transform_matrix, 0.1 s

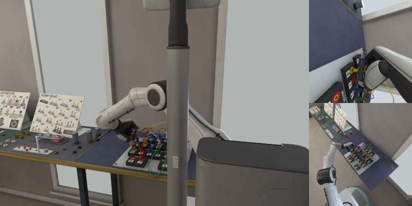R 549 508 915, 26 -58 -77, 91 40 1, 0, tips 25 56 154, 27 73 156, 9 62 103, -14 58 91, -30 56 83. Base. Camera -566 70 1477, 93 26 -26, 27 -96 -2
matrix: -0.308 0.914 0.262 0.549 0.710 0.405 -0.576 0.508 -0.633 0.009 -0.774 0.915; gripper: 0.000; thumb: 0.025 0.056 0.154; index: 0.027 0.073 0.156; middle: 0.009 0.062 0.103; ring: -0.014 0.058 0.091; little: -0.030 0.056 0.083
base: 0.000 0.000 0.000

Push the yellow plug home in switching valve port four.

matrix: -0.312 0.914 0.258 0.547 0.705 0.405 -0.583 0.503 -0.637 0.000 -0.770 0.899; thumb: 0.030 0.089 0.133; index: 0.034 0.043 0.133; middle: 0.009 0.062 0.098; ring: -0.014 0.057 0.088; little: -0.029 0.057 0.079
